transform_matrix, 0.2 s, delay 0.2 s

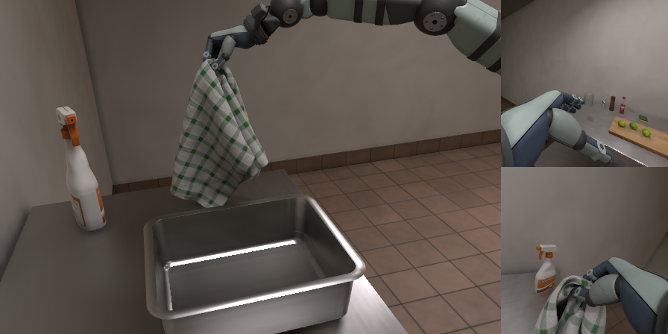R 327 -863 1217, 58 -20 -79, -6 -98 20, 0, tips 14 31 105, 19 44 106, 1 42 106, -10 39 102. L 526 97 1211, 30 -84 -45, -94 -17 -30, 81, tips 13 10 103, 18 -89 104, 3 -89 105, -11 -90 102. Camera 1036 -329 1414, -76 -48 -43, -51 86 -4
right matrix: 0.816 -0.061 0.575 0.327 0.069 -0.977 -0.202 -0.863 0.574 0.205 -0.793 1.217; gripper: 0.000; thumb: 0.014 0.031 0.105; index: 0.019 0.044 0.106; middle: 0.001 0.042 0.106; ring: -0.010 0.039 0.102
left matrix: -0.177 -0.938 0.297 0.526 -0.508 -0.171 -0.844 0.097 0.843 -0.300 -0.447 1.211; gripper: 0.081; thumb: 0.013 0.010 0.103; index: 0.018 -0.089 0.104; middle: 0.003 -0.089 0.105; ring: -0.011 -0.090 0.102

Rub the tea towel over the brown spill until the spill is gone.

right matrix: 0.815 -0.061 0.576 0.328 0.070 -0.977 -0.203 -0.863 0.575 0.206 -0.792 1.217; thumb: 0.017 0.065 0.086; index: 0.015 0.022 0.095; middle: 0.004 0.032 0.099; ring: -0.011 0.039 0.102
left matrix: -0.178 -0.938 0.297 0.526 -0.507 -0.171 -0.845 0.097 0.843 -0.301 -0.445 1.211
